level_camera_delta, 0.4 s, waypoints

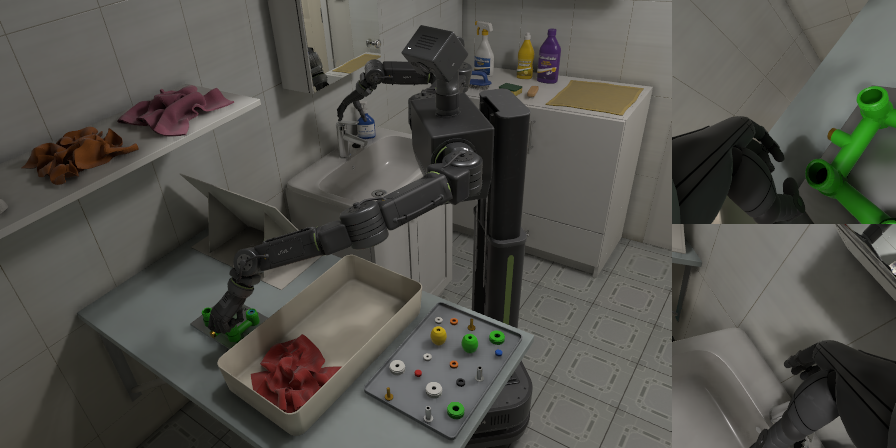R -34 831 1946, 0 100 0, -94 0 34, 81, tips 13 -10 103, 18 89 104, 3 90 105, -11 90 102, -24 88 86. L -386 969 1021, 0 100 0, 83 0 56, 12, tips 15 -22 91, 14 -57 91, 5 -36 62, -9 -34 55, -18 -33 50. Base. Camera 1038, -6 55 83, 99 11 0

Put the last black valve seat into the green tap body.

R500500500500500500500t500500500 L516484496500503500504t499503500i499497500m500500500r500500500l500500500 B500500500
